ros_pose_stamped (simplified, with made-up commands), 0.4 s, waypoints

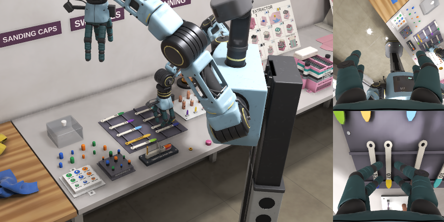R 302 -378 27, 0 -1 -100, 65 -76 0, 23, tips 19 -19 131, 19 19 131, -19 20 131, -19 -20 131. L 453 140 624, 0 0 -100, 0 -100 0, 112, tips 19 66 131, 19 -66 131, -19 -66 131, -19 66 131. Base. Camera 187 1280 1168, 5 -84 -55, -100 -8 3
right_pose: {position: {x: 0.3024, y: -0.3779, z: 0.0273}, orientation: {x: 0.939, y: 0.344, z: -0.003, w: 0.003}}
right_gripper: {position: 0.0226}
right_thumb: {thumb_x: 0.0186, thumb_y: -0.0194, thumb_z: 0.1310}
right_index: {index_x: 0.0186, index_y: 0.0194, index_z: 0.1311}
right_middle: {middle_x: -0.0186, middle_y: 0.0199, middle_z: 0.1309}
right_ring: {ring_x: -0.0186, ring_y: -0.0197, ring_z: 0.1311}
left_pose: {position: {x: 0.4535, y: 0.1403, z: 0.6238}, orientation: {x: -1.000, y: 0.000, z: 0.001, w: 0.001}}
left_gripper: {position: 0.1117}
left_thumb: {thumb_x: 0.0186, thumb_y: 0.0661, thumb_z: 0.1311}
left_index: {index_x: 0.0186, index_y: -0.0661, index_z: 0.1310}
left_middle: {middle_x: -0.0186, middle_y: -0.0661, middle_z: 0.1310}
left_ring: {ring_x: -0.0186, ring_y: 0.0661, ring_z: 0.1310}
base: {forward: 0.0000, left: 0.0000, turn_left: 0.000}

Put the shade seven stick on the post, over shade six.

right_pose: {position: {x: 0.3026, y: -0.3782, z: 0.0155}, orientation: {x: 0.939, y: 0.344, z: -0.003, w: 0.003}}
right_gripper: {position: 0.0079}
right_thumb: {thumb_x: 0.0186, thumb_y: -0.0113, thumb_z: 0.1310}
right_index: {index_x: 0.0186, index_y: 0.0116, index_z: 0.1311}
right_middle: {middle_x: -0.0186, middle_y: 0.0122, middle_z: 0.1309}
right_ring: {ring_x: -0.0186, ring_y: -0.0120, ring_z: 0.1312}
left_pose: {position: {x: 0.4536, y: 0.1402, z: 0.6238}, orientation: {x: -1.000, y: 0.000, z: 0.000, w: 0.000}}
base: {forward: -0.0001, left: 0.0000, turn_left: 0.000}
